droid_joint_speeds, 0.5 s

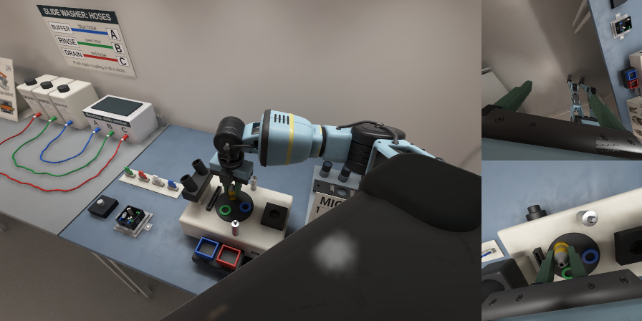R joints 72 44 -73 96 -111 88 104, 469 -245 123, 0 0 -100, -81 -58 0, 25. L joints 112 68 -76 120 107 -108 56, 348 326 405, 0 -1 -100, 0 -100 1, 110. Torso joints 505. Base. Head -32 44. Camera 99 -43 654, 61 -38 -69, -53 -85 0

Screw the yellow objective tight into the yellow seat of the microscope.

[-0.01, 0.01, 0.01, 0.01, 0.00, -0.01, 0.02, 0.64, 0.00, 0.00, 0.00, 0.00, 0.00, 0.00, 0.00, 0.00, 0.000, 0.000, 0.000, 0.000, 0.00, 0.00]
